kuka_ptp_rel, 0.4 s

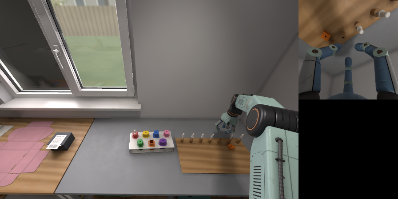R joints 25 53 61 3 58 -51, 600 -284 168, 6 -3 -100, 90 42 4, 36, tips 0 -26 147, 22 13 147, -22 13 147. Torso joints 310. Base. Camera 57 213 799, 81 3 -58, 4 -100 0

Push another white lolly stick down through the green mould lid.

PTP_REL {A1 5.65, A2 10.01, A3 -16.21, A4 0.82, A5 6.25, A6 -5.72}
